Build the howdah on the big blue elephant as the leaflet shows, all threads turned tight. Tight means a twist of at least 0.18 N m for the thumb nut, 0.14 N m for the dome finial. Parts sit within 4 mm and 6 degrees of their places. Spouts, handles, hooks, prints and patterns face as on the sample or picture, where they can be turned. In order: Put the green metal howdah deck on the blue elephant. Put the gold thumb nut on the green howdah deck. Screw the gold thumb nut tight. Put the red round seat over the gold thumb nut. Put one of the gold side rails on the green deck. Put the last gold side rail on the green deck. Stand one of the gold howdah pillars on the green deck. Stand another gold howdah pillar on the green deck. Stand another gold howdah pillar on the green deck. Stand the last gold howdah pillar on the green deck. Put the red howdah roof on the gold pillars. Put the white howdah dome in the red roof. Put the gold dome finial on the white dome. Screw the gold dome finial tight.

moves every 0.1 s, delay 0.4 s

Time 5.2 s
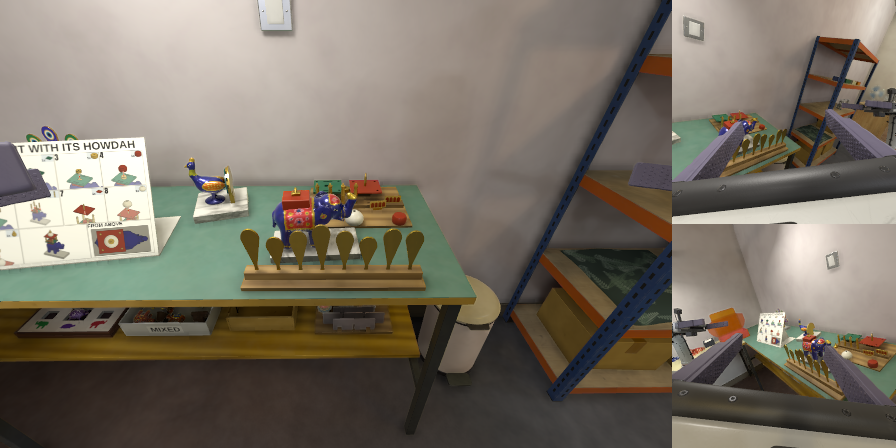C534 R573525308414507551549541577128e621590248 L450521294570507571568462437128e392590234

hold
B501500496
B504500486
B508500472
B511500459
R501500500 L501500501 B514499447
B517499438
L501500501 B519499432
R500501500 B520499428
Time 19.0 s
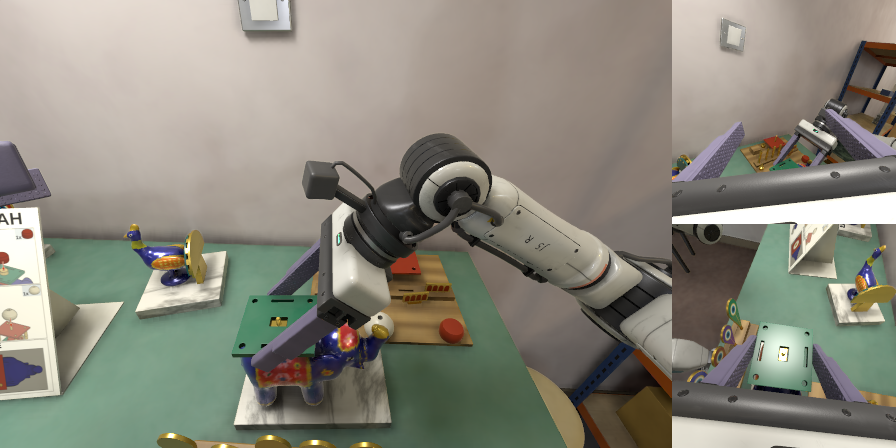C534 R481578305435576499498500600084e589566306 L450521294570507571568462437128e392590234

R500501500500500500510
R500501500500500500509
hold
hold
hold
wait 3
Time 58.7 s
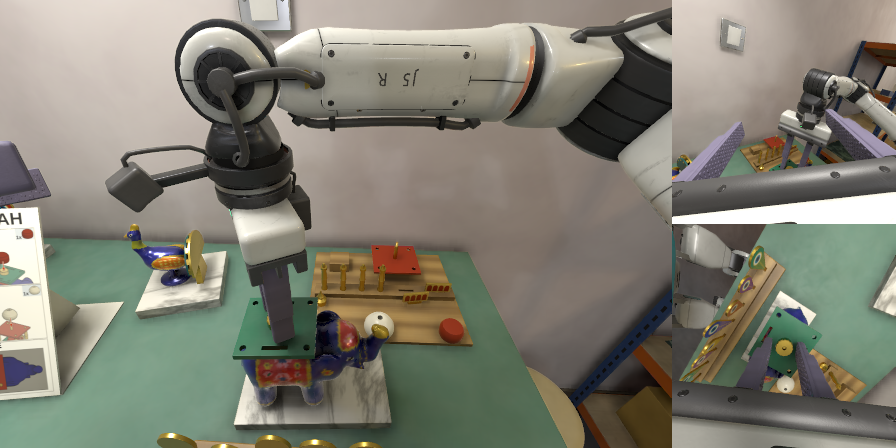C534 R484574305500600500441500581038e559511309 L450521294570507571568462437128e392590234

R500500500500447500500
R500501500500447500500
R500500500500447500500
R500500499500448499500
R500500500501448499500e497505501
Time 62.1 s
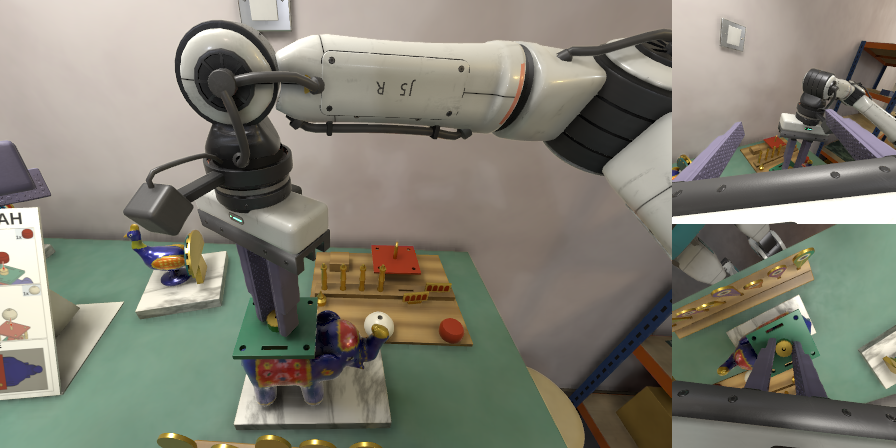C534 R484574305500600500429500571026e559512310 L450521294570507571568462437128e392590234

R501504500500552499500
R501504500500552499500
R501504499500553500500
R501504499500553500500e499486492
R501504499500552499500e498485491
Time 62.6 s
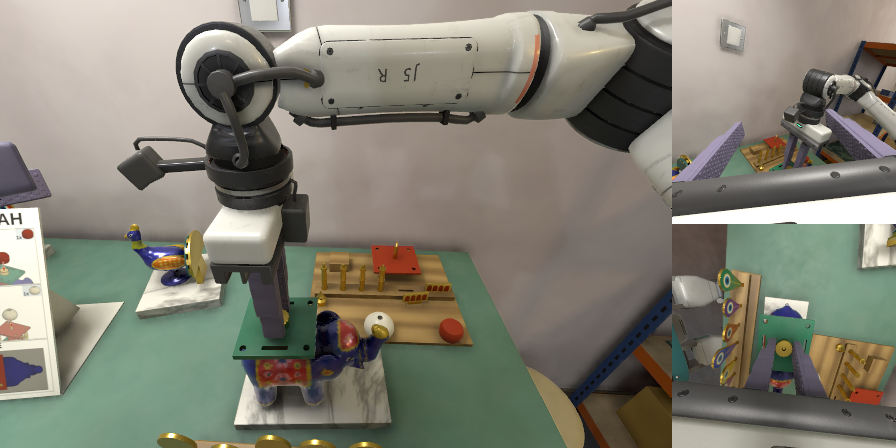C534 R484574305500600500520500598026e559506307 L450521294570507571568462437128e392590234

R501504499499552499500e497486491
R501503499499553499500
R500503499500553499500
R500503499500552500500
R500504499500552500500
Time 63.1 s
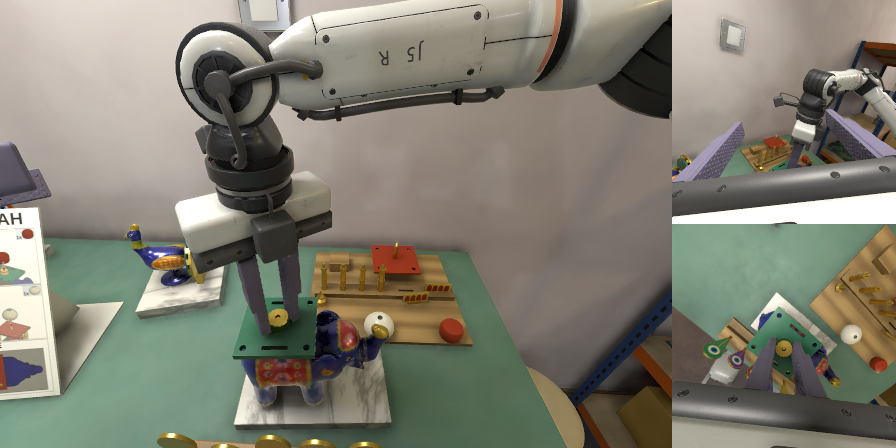C534 R484574305500600500593500537026e559498303 L450521294570507571568462437128e392590234

R500504499500553500500
R500503499500553500500
R500503499500549500500
R499503499500530500500
hold
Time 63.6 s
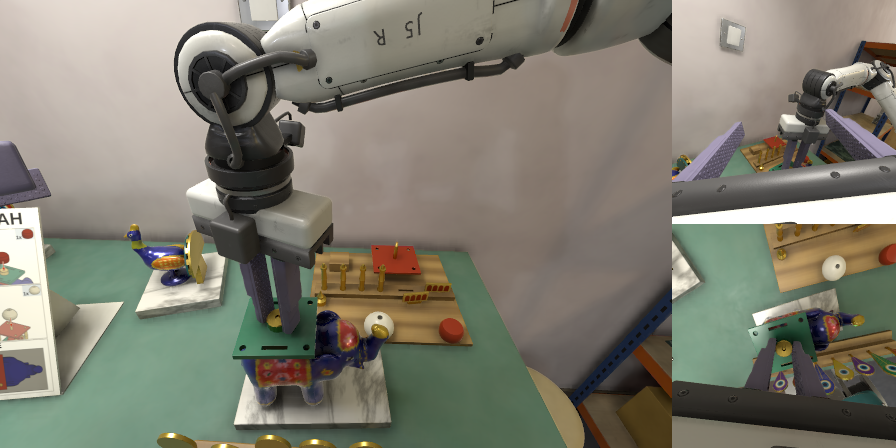C534 R484574305500600501581500442026e557491297 L450521294570507571568462437128e392590234

R499503499499501500500
hold
hold
R499502499500499500512
R499501499
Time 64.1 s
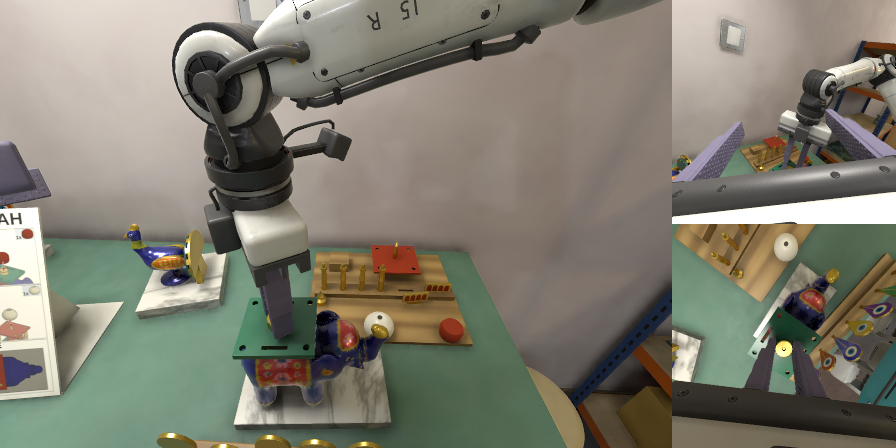C534 R484574305500600500546500411026e556487293 L450521294570507571568462437128e392590234

hold
R500499499500498500500
R500499499500489500500
R500499500500477500500
R500500500500463500500e503509509
R500500500500452500500
R500501500500448500500
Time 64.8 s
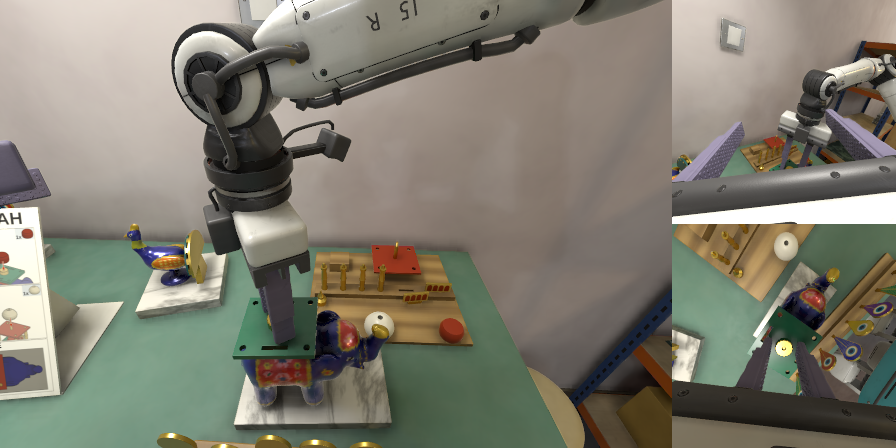C534 R484574305500600501548500413038e556487294 L450521294570507571568462437128e392590234

R500501501500447500500
R500500500500447500500
R500500500500447500500
R500500500500447500500e501512508
R500500500500447500500
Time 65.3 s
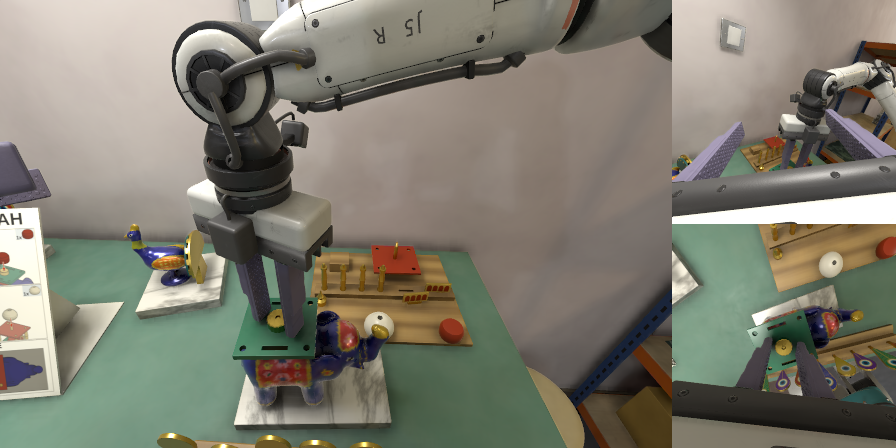C534 R484574305500600500596500473038e558495300 L450521294570507571568462437128e392590234

R500500500500447500500
R500500500500447500500
R500500500500448500500
R500500500500448500500
R500501500500447500500e500510505
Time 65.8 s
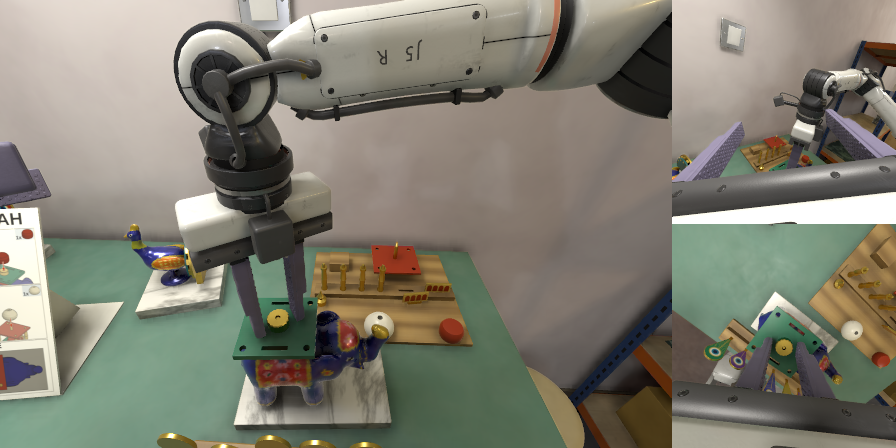C534 R484574305500600500575500567038e559502305 L450521294570507571568462437128e392590234

R500501500500447500500
R500500500500447500500
R500500501500447500500
R500500500500447500500
R500500500500447500500
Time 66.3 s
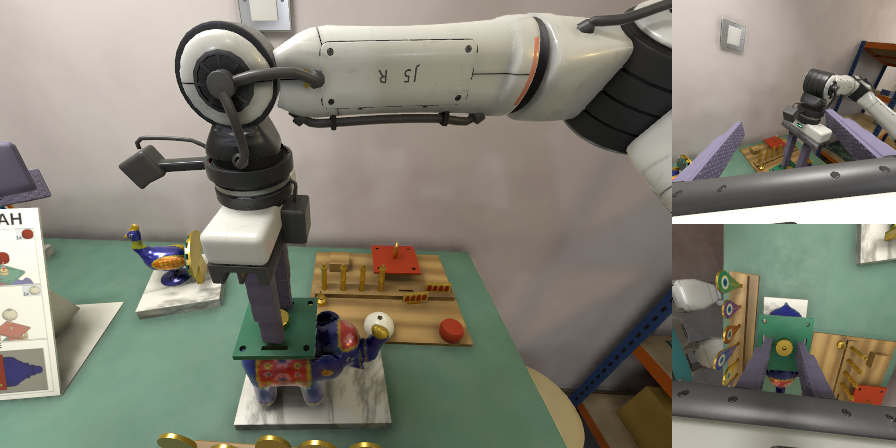C534 R484574305500600500485500599038e559509308 L450521294570507571568462437128e392590234

R500500500500447500500e498509503
R500500500500447500500
R500500500500447500500
R500501500500447500500
R500501500500447499500e498507502
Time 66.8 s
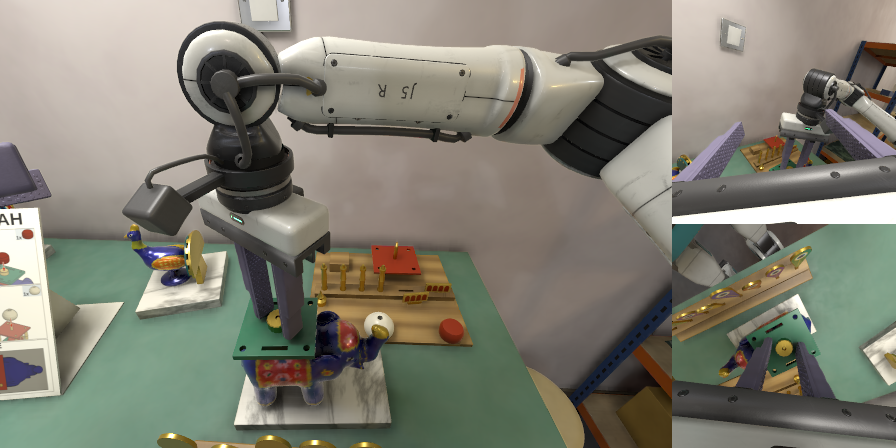C534 R484574305500600500409500541038e559516311 L450521294570507571568462437128e392590234

R500500500501447500500
R500499500501447500500
R500500500500451500500
R500501500500469499500
hold
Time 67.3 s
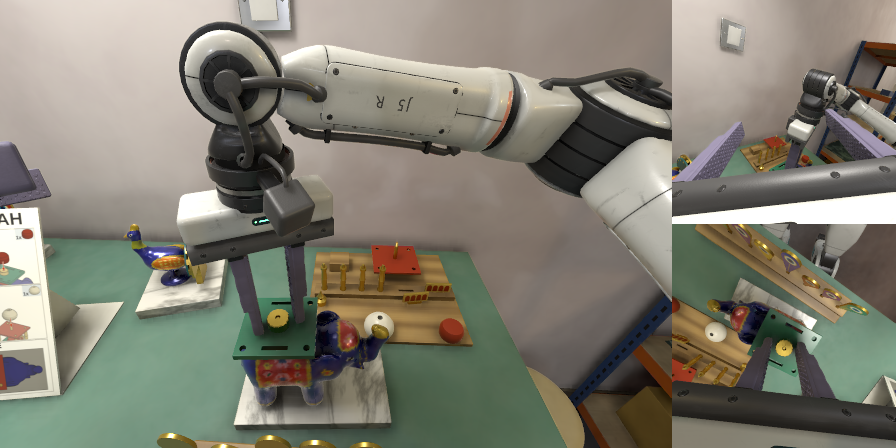C534 R484574305500600500416500446038e558521312 L450521294570507571568462437128e392590234

hold
hold
R500500500500500500462
hold
hold
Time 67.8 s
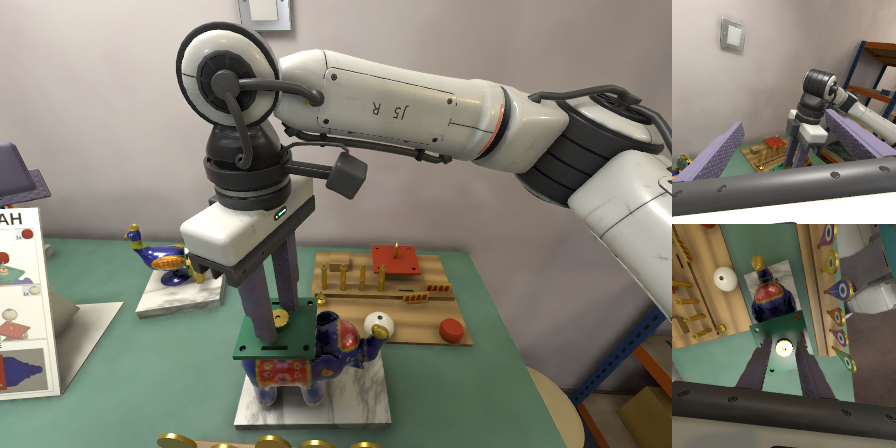C534 R484574305500600500459500409038e557523313 L450521294570507571568462437128e392590234

hold
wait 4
R500500500500506500500
R500500500500517500500
R500500500500530500500
R500500500500543500500e503491498
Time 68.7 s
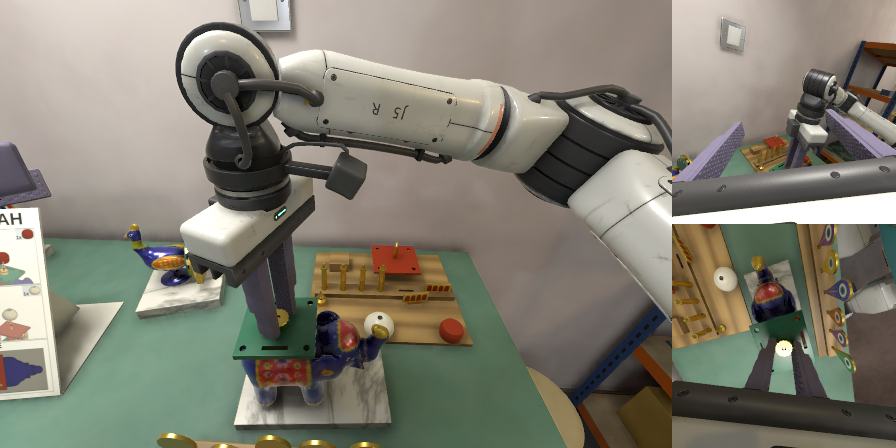C534 R484574305500600500459500409026e557523313 L450521294570507571568462437128e392590234

R500500500500551500500
R500500500500554500500
R500500500500554500500
R500500500500554500500e503488496
R500501500500554500500
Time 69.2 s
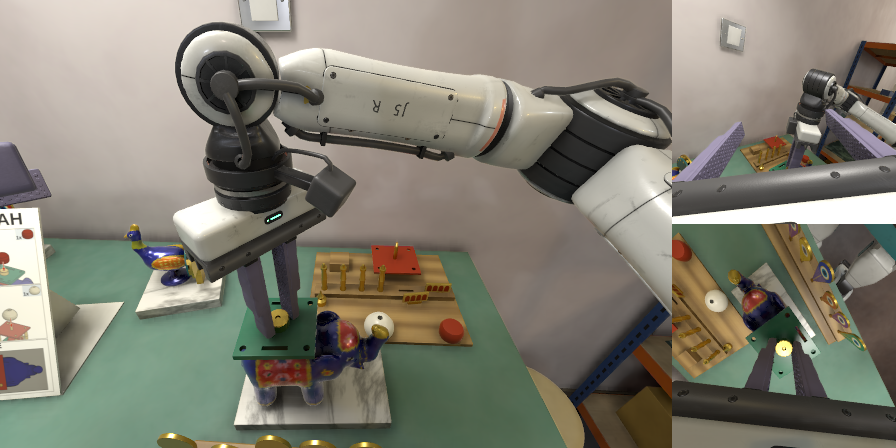C534 R484574305500600500419500441026e558520312 L450521294570507571568462437128e392590234

R500501500500554500500
R501501500500554500500
R501501500500554500500
R501502500500554500500
R501502500500555500500e501487495
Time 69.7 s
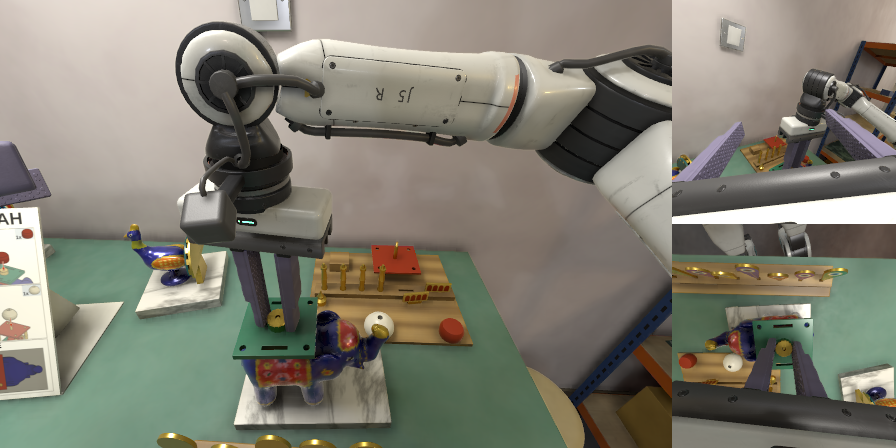C534 R484574305500600500406500535027e559515311 L450521294570507571568462437128e392590234

R500502500500554500500
R500502499500553500500
R500502500500554500500
R500501500500554500500
R500501500500554500500e499485492
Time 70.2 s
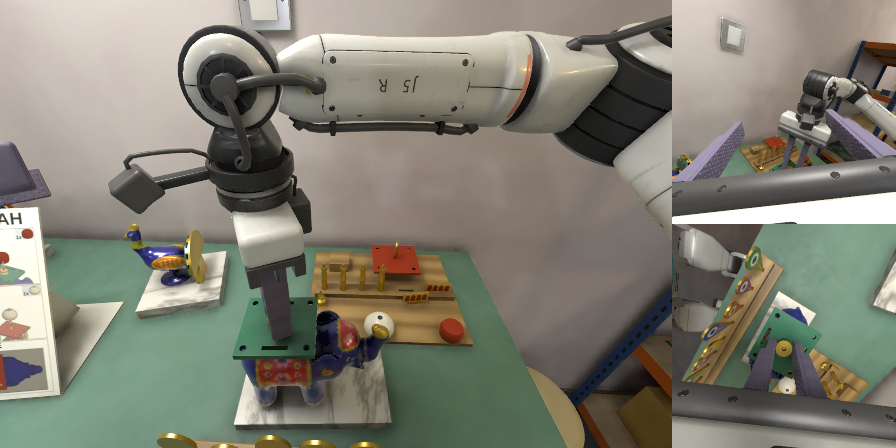C534 R484575305500600500479500598027e559509308 L450521294570507571568462437128e392590234

R500501500500554500500
R500501500500554500500
R500500500500555500500
R500500500500554500500
R500500500500554500500e497483488
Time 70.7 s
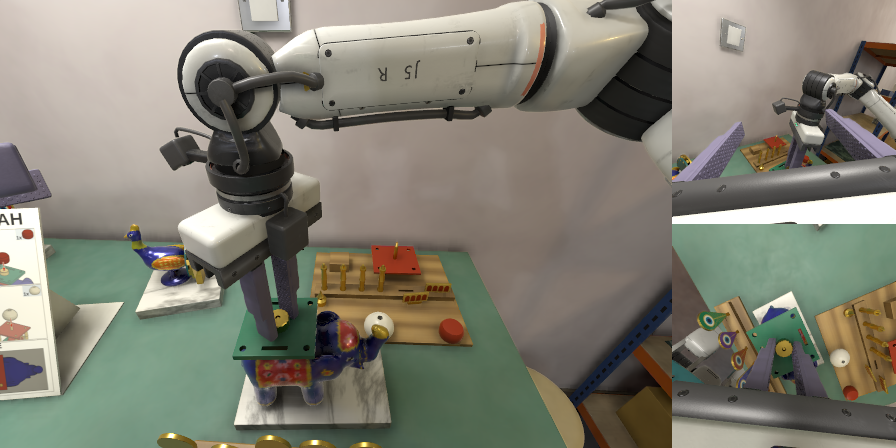C534 R484575305500600500571500571026e559502305 L450521294570507571568462437128e392590234

R500500500500554500500
R500500500500553500500
R500500500500542500500
R500500500500521499500
R501500500500506499500
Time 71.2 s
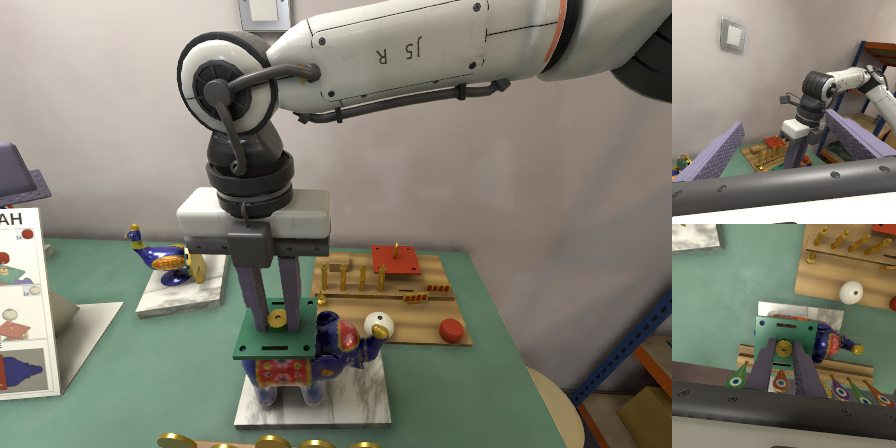C534 R484575305500600500598500478026e558494299 L450521294570507571568462437128e392590234

R501500500500501500500
hold
hold
R501500500500500500515
hold
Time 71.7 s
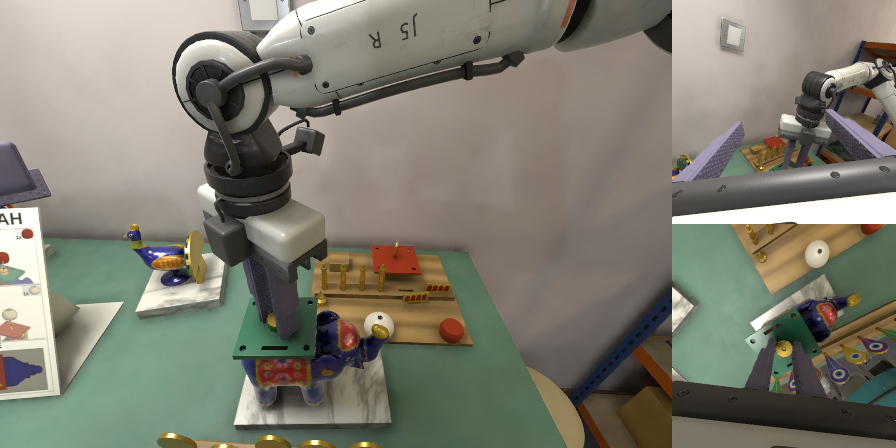C534 R484575305500600500577500436025e557491297 L450521294570507571568462437128e392590234

hold
hold
hold
hold
R499499500500490500500
R499499500500479500500
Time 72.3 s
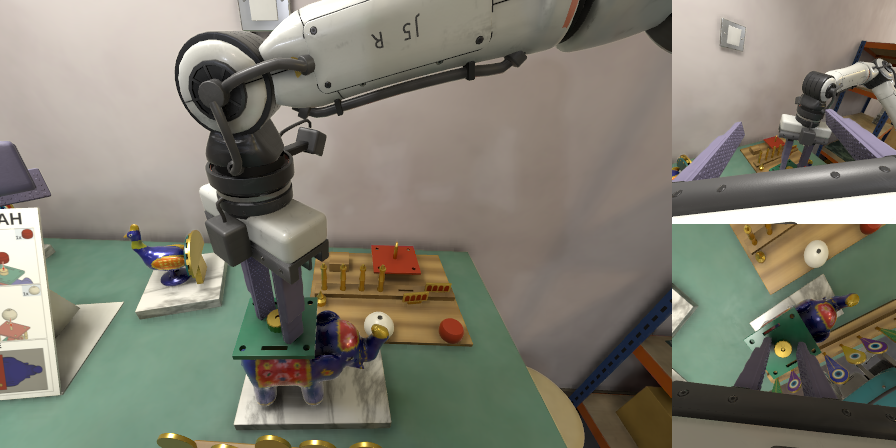C534 R484575305500600500577500436040e557491297 L450521294570507571568462437128e392590234

R500499500500468500500
R501499500500459500500
R500499500500454500500
R500498500500453500500
R500498500500454500500
R500498500500454500500e501509506
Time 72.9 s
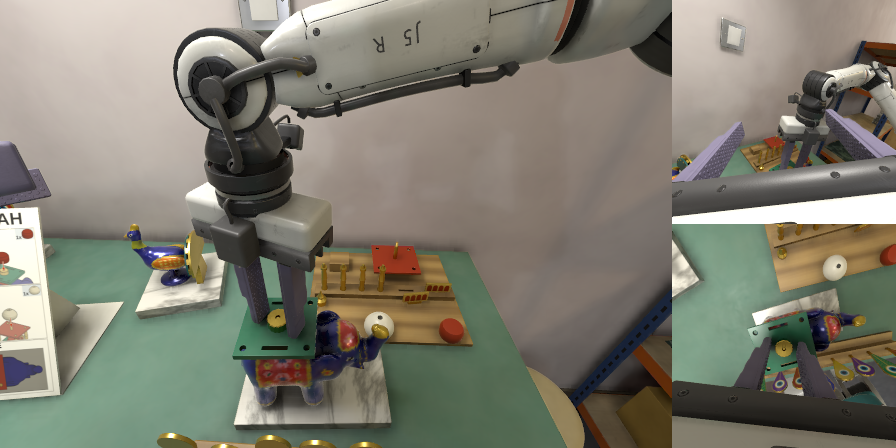C534 R484575305500600500597500476040e558495300 L450521294570507571568462437128e392590234

R500499500500454500500
R500499500500454500500
R500499500500453500500
R500498500500457500500
R500499500500473500500
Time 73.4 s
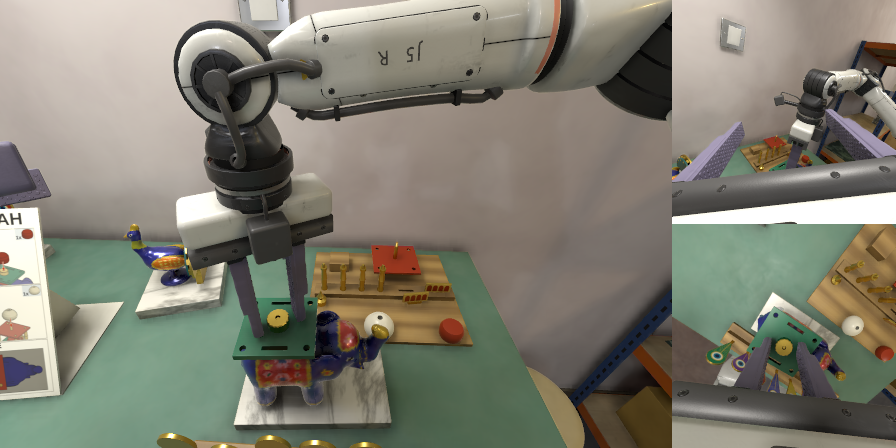C534 R484574305500600500581500559040e559501304 L450521294570507571568462437128e392590234

hold
hold
hold
R500490500500500500517
R502481501
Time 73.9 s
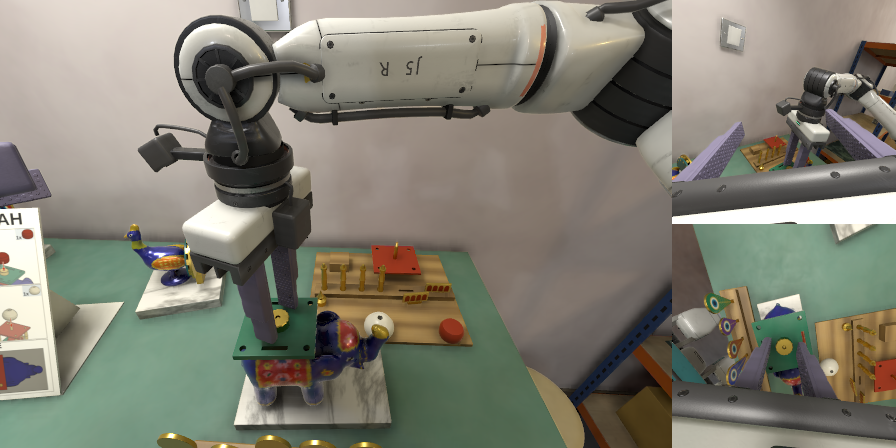C534 R484574305500600500534500594040e560506307 L450521294570507571568462437128e392590234

R510479506
R521484514500501501500
R531497522502502505500e541503498
R537510527504503510500
R539517529506504514500
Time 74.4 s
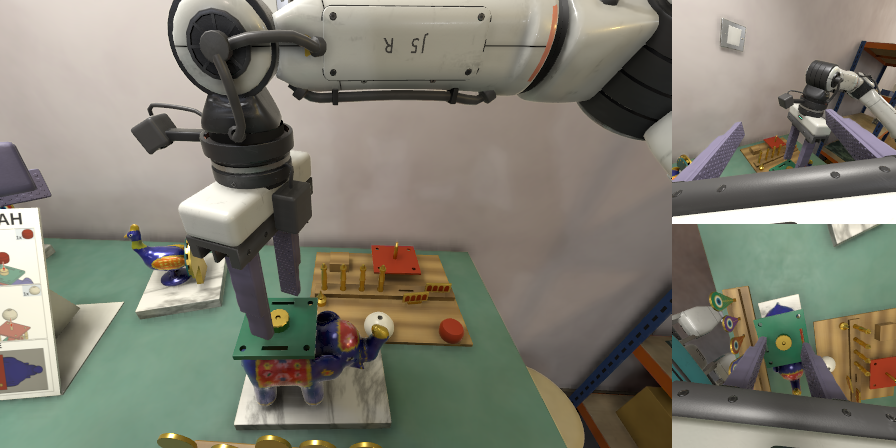C534 R486567306500600500534500594057e562504306 L450521294570507571568462437128e392590234

R539519528507504515500
R540520524507504516500
R541520521507505516500
R543520517508505516500
R544519512508505516500
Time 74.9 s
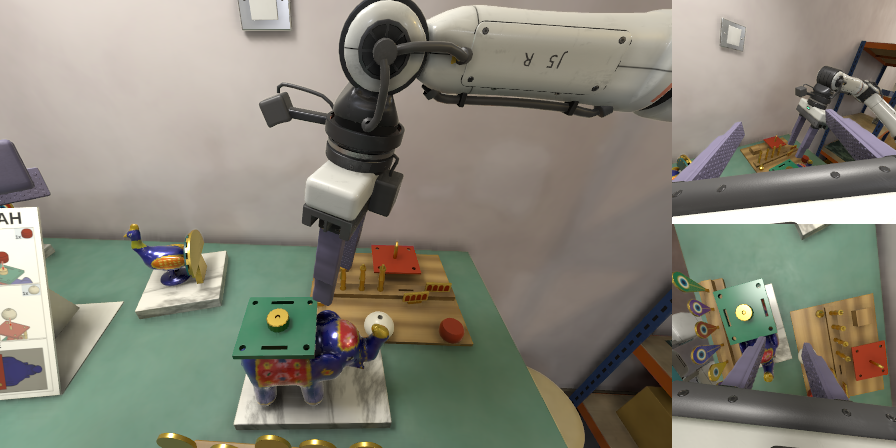C534 R505571320480598509539500592057e592512303 L450521294570507571568462437128e392589234

R546518507508505516500
R547518503509505515500
R546518499509505515500
R545518497508505514500
R542518497507504511500e512520431
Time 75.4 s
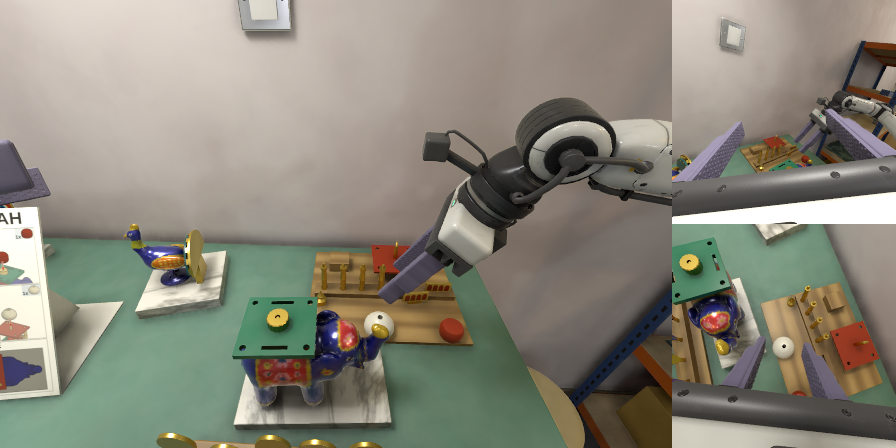C534 R528582328453585525547500588057e628534279 L450521294570507571568462437128e392590234

R535519497505502507500e505514449
R525520499502501503500e501508472
R516522500e500503489
R505518502
R499513502
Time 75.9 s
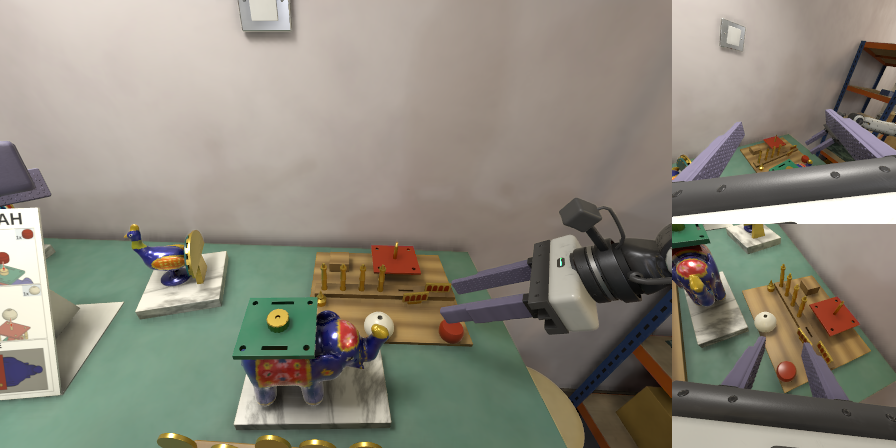C534 R551592327437567540553500585057e640547241 L450521294570507571568462437128e392590234

R498508501
hold
hold
hold
R498508502
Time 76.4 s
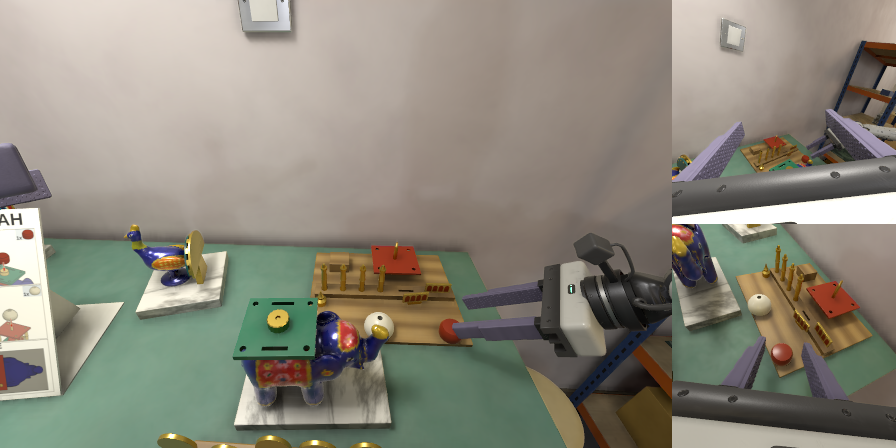C534 R554601328437567540553500585057e640547240 L450521294570507571568462437128e392590234

R495516504
R494520505
R494518504
R496515503
R497511502
hold
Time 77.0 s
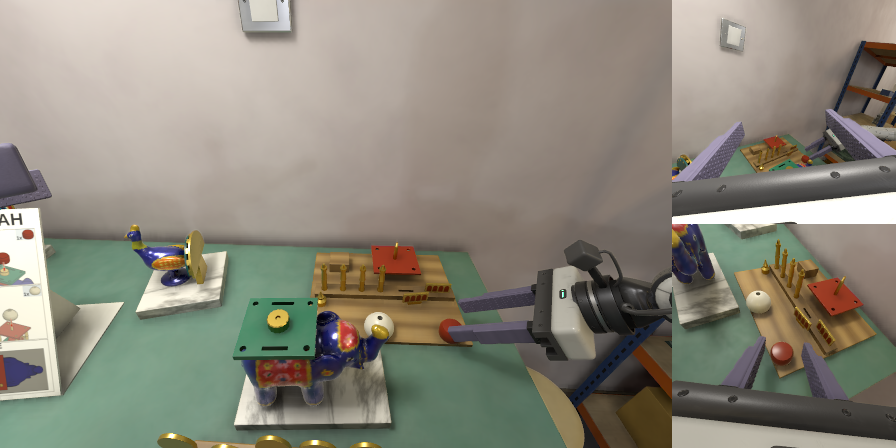C534 R553605329437567540553500585057e640546244 L450521294570507571568462437128e392590234

R500501500
hold
hold
R500500500500500500460
R500500500500500500460
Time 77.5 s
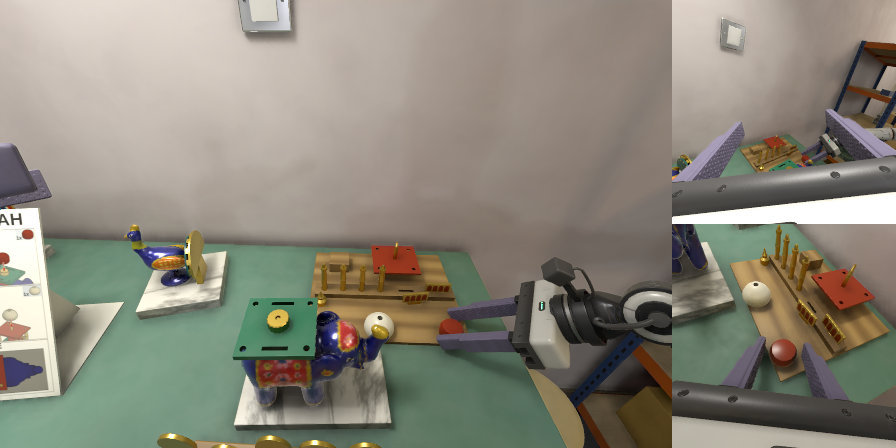C534 R551611330437567540553500585057e639545247 L450521294570507571568462437128e392590234

R500500500500500500460
hold
hold
R500500500500500500460
hold
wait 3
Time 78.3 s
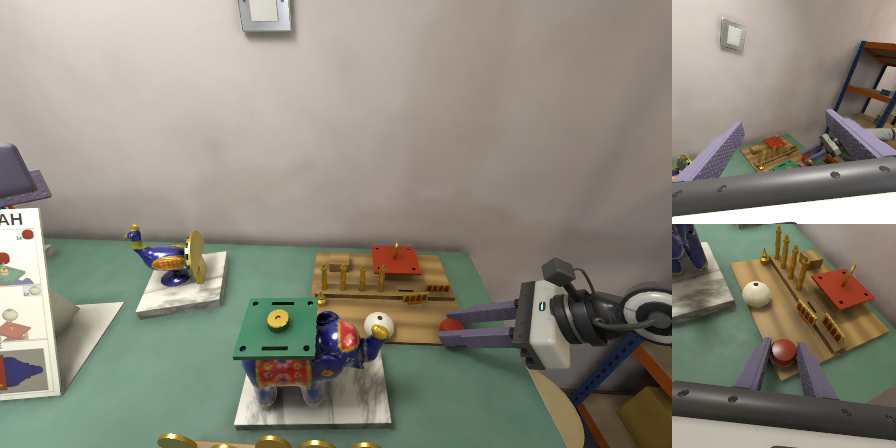C534 R551611330437567540553500585040e639545247 L450521294570507571568462437128e392590234

hold
R500491500
R499482500
R495472499
R489465497e499504499
R478462493500497500500
R468461489500493500500
R462463487500490500500
R459464486500489501500
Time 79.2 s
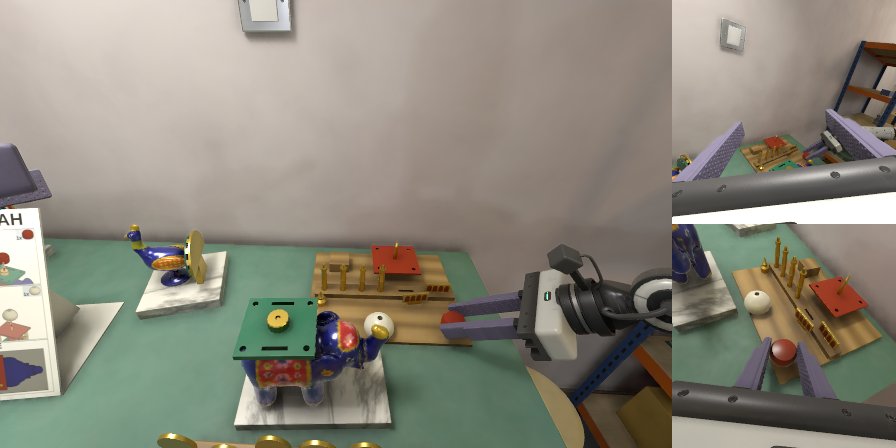C534 R550602330438567540554500584040e639545246 L450521294570507571568462437128e392590234

R458466485500489501500
R458467484500488501500
R457467485500488501500
R457468485500489500500
R456470484500489500500e478475539
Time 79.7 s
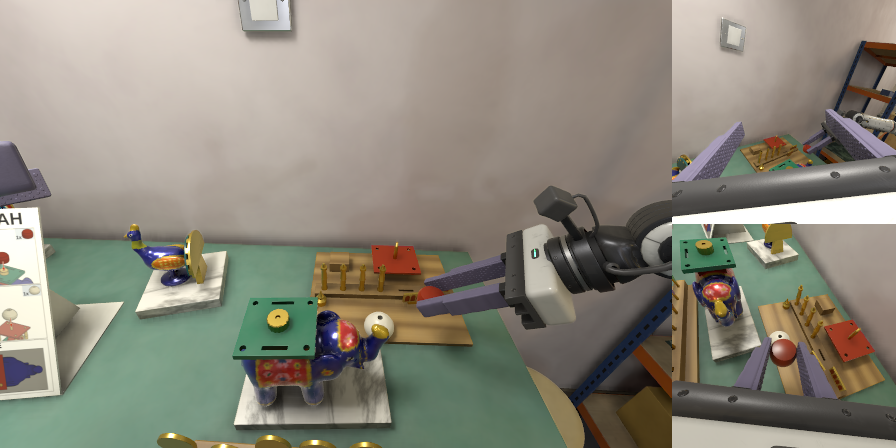C534 R531581323432567530540500591040e637541260 L450521294570507571568462437128e392590234

R455473484500488501500e474474537
R453478484500488501500e470475536
R453484484500489501500
R456492485501492501500
R461501487500495501500
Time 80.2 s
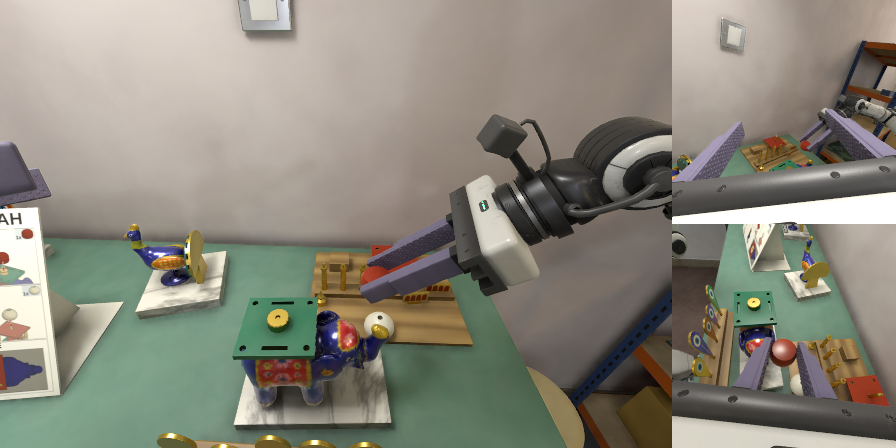C534 R508565314428568515520500598040e625529282 L450521294570507571568462437128e392590234

R473511491
R484518495
R494518497
R499514499
R501508500
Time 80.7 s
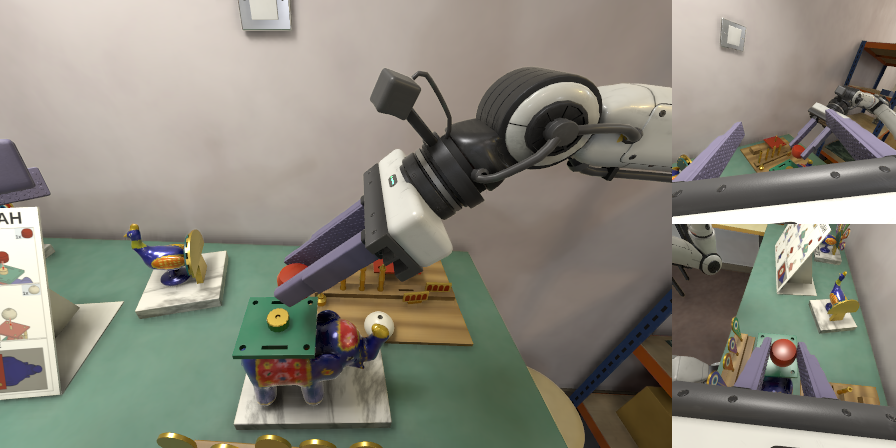C534 R484560306426567503504500600040e608520297 L450521294570507571568462437128e392589234

R500503500
hold
hold
R500503501501499500500e500499500
R500506501e500499500
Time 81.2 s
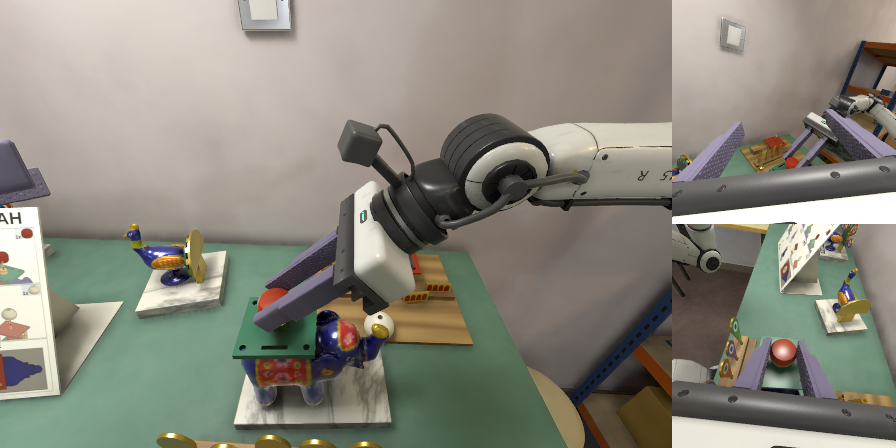C534 R482567305426567503504500600040e607522298 L450521294570507571568462437128e392589234

R500506500
R500506500
R501506500
R501507500
R500506500
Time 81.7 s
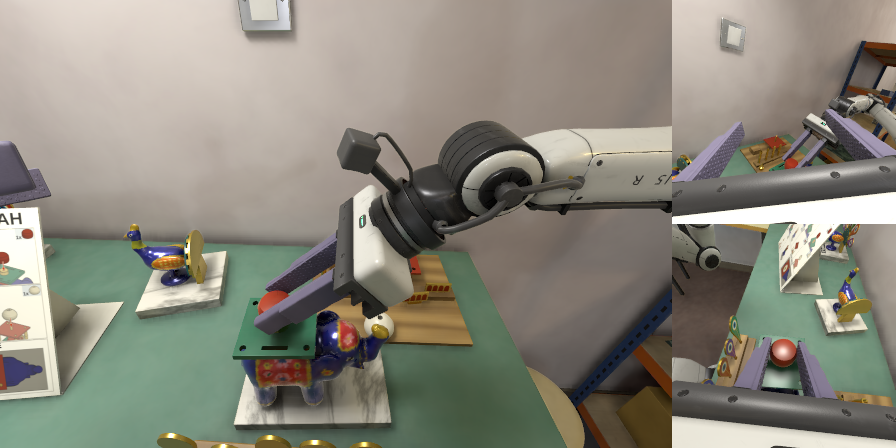C534 R482569305426567503504499600040e607522298 L450521294570507571568462437128e392590234

R500505500
hold
hold
R500501500500500500510
hold
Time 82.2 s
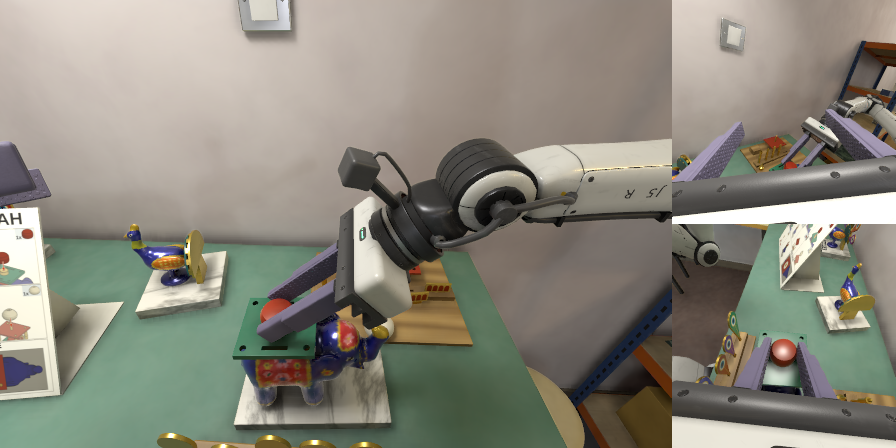C534 R482572305426567503504499600040e607524299 L450521294570507571568462437128e392590234

hold
hold
hold
hold
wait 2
R503491500
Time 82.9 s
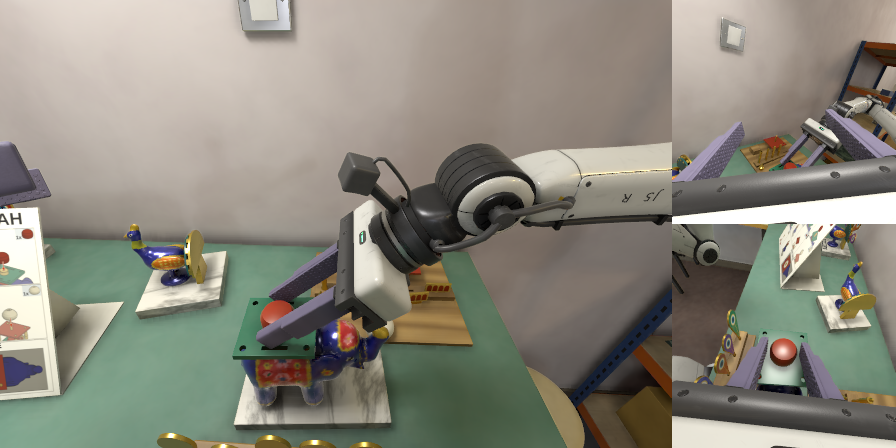C534 R482573305426567503504499600050e607524299 L450521294570507571568462437128e392590234

R507483500
R517482505
R527486510
R536495517500500501500
R542505522
R544510524500500501500
R544512524500500502500
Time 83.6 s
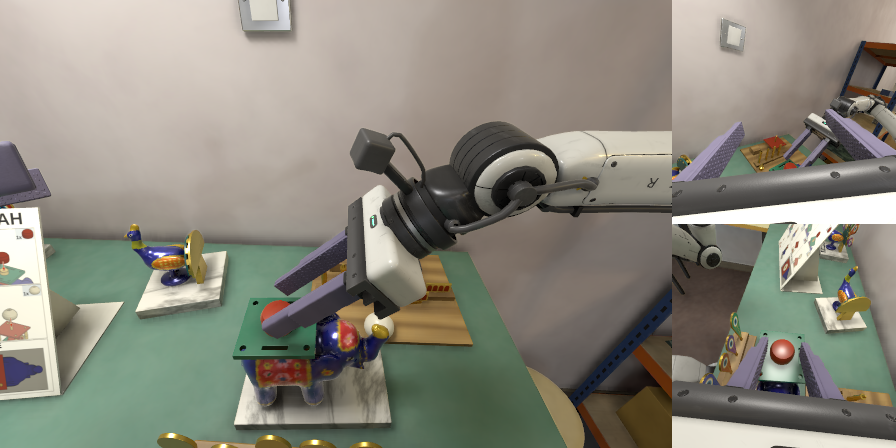C534 R487567306426567503504499600050e614525294 L450521294570507571568462437128e392590234

R543514524500500502500
R543515524500499502500
R543515525500499502500
R543515525500500502500
R542515524500500502500
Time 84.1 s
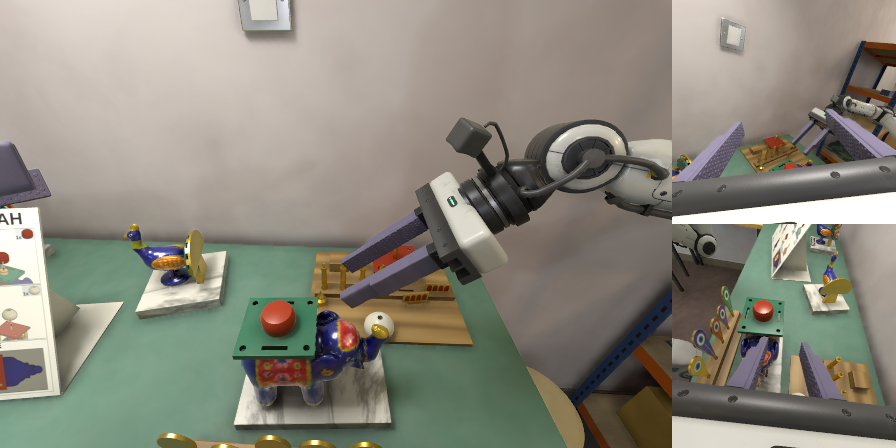C534 R510570319423564503504499600050e628536279 L450521294570507571568462437128e392590234

R542516524
R542516525501500501500
R542517525501500502500
R541517524500500502500
R539517523500500502500e497499507 Le500500500
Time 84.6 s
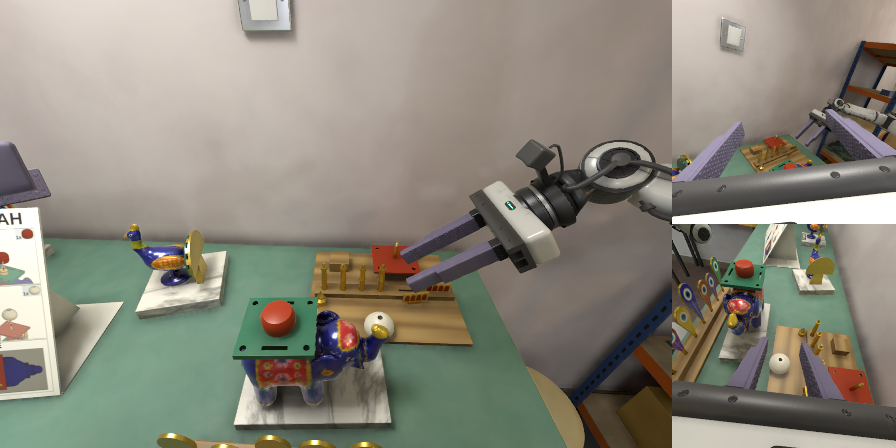C534 R533578332421561502503500600050e633540271 L450521294570507571568462437128e392590234

R535517521
R530516519
R520518514
R511518510
R503516505
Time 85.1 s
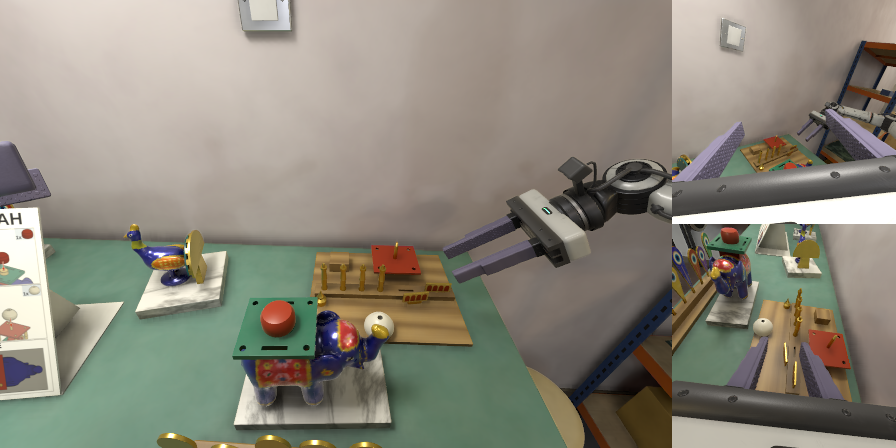C534 R555587345418557503503500600050e632541273 L450521294570507571568462437128e392590234

R498512502500500500500
R497507500
hold
hold
hold
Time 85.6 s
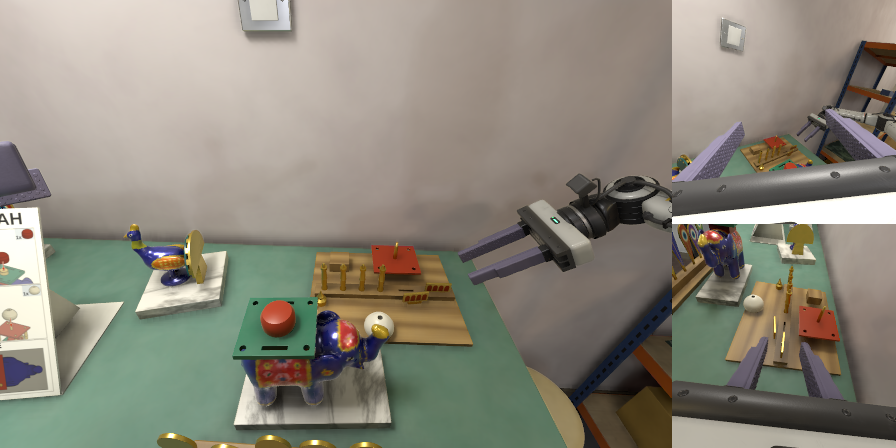C534 R563596351418557502503500600050e629542277 L450521294570507571568462437128e392590234

R497508501500500500470
R493516501
R492520501
R492518500
R494514500
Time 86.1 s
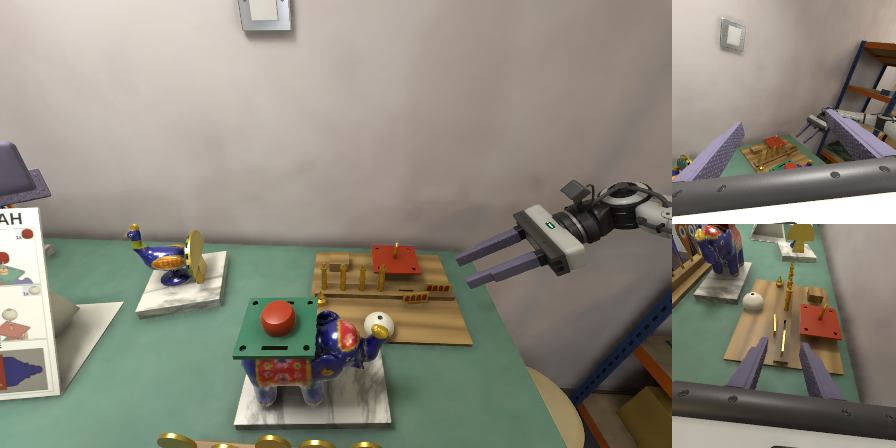C534 R562598351418557502503500600050e629543277 L450521294570507571568462437128e392590234

R495510500
R498505500
R499502500
hold
hold
